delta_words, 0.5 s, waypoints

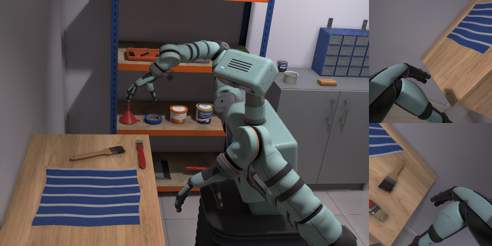R -104 694 1558, 2 100 0, -99 2 -12, 81, tips 13 -10 103, 18 89 104, 3 90 105. L 90 639 855, 1 100 1, 99 -1 12, 81, tips 13 10 103, 18 -89 104, 3 -89 105. Base. Camera 850, 4 45 89, 100 -8 0

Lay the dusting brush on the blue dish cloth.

R right 2 down 11 tipleft 1 L right 3 down 13 near 1 tipaway 0 B500500500
